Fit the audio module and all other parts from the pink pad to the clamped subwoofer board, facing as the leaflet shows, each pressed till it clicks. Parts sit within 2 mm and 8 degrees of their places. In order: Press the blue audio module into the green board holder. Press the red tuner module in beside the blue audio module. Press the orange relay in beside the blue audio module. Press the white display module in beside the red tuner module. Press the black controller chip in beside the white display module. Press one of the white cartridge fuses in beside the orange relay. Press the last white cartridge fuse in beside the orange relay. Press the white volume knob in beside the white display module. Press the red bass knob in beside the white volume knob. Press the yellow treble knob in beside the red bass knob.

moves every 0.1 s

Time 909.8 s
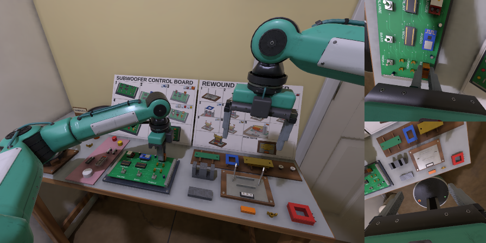C530 R539558336500600500592500462110e614519283 L479608376500600500523500597015e393571346

L500498499
L500496499
hold
hold
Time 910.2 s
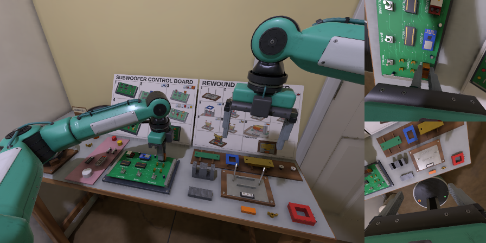C530 R539558336500600500592500462110e613518282 L479608375500600500523500597015e393571346

hold
L500496499500500500514
hold
hold
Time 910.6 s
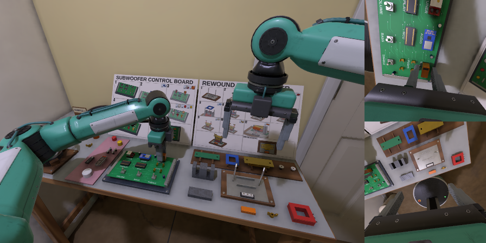C530 R539558336500600500592500462110e614518282 L479607376500600500523500597029e393571346

hold
L501498499
L500492498
L496484498500503500500
L482482499500514500500
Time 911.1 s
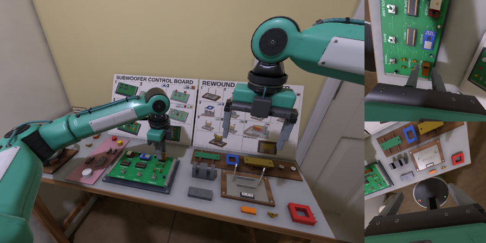C530 R539558336500600500592500462110e613518282 L478604375500600500525500597029e392569346

L465486500500526500500
L452492500500535500500e464494476
L447497500500540500500e461495471
L445499500500542500500e463495469
